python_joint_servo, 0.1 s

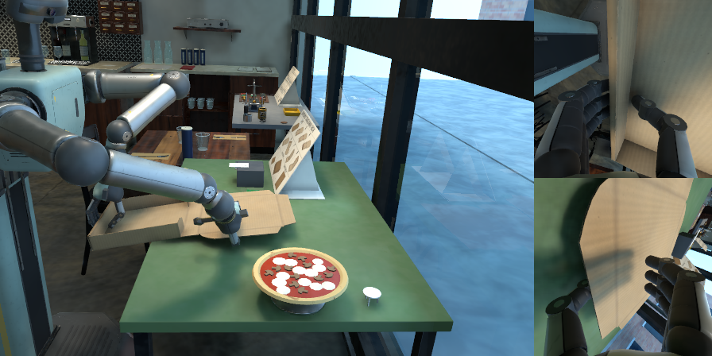R joints 88 45 -112 83 -25 30 43, 640 -125 849, 15 74 -66, -20 67 71, 64, tips 0 -42 145, 23 40 147, 0 40 147, -23 40 146. L joints 96 4 -116 133 -56 -7 34, 212 -8 797, -19 -9 -98, 98 0 -19, 25, tips 0 22 144, 23 -20 147, 0 -21 147, -23 -21 147. Torso joints 676. Base. Camera 656 -1282 1459, 6 93 -36, 100 -5 4
right.servo_j([1.537, 0.788, -1.947, 1.450, -0.438, 0.517, 0.748])
right.gripper.move(0.064)
right.move_thumb(0.000, -0.042, 0.145)
right.move_index(0.023, 0.040, 0.147)
right.move_middle(0.000, 0.040, 0.147)
right.move_ring(-0.023, 0.040, 0.146)
left.servo_j([1.679, 0.064, -2.022, 2.327, -0.982, -0.119, 0.599])
left.gripper.move(0.025)
left.move_thumb(0.000, 0.022, 0.144)
left.move_index(0.023, -0.020, 0.147)
left.move_middle(0.000, -0.021, 0.147)
left.move_ring(-0.023, -0.021, 0.147)
torso.move(0.676)
base.move(0.000, 0.000, 0.000)

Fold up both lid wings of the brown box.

right.move_middle(0.000, 0.041, 0.147)
left.gripper.move(0.046)
left.move_thumb(0.000, 0.035, 0.144)
left.move_index(0.023, -0.032, 0.147)
left.move_middle(0.000, -0.032, 0.147)
left.move_ring(-0.023, -0.032, 0.147)
